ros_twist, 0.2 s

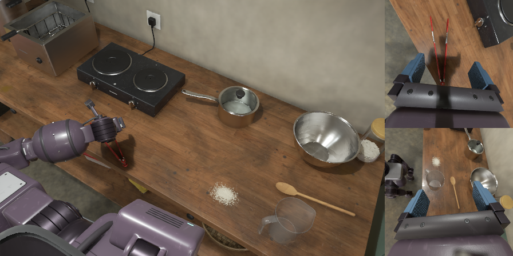R 599 -393 420, 18 81 -56, 93 4 36, 94. L 529 483 158, 46 47 -76, 81 -57 14, 94. Camera 67 -118 1052, 55 30 -78, 52 -86 4

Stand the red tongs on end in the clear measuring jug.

right_twist: {linear: {x: -0.006, y: -0.079, z: -0.003}, angular: {x: 0.00, y: 0.00, z: 0.00}}
right_gripper: {position: 0.094}
left_twist: {linear: {x: 0.018, y: -0.009, z: -0.149}, angular: {x: 0.17, y: 0.33, z: 0.49}}
left_gripper: {position: 0.094}
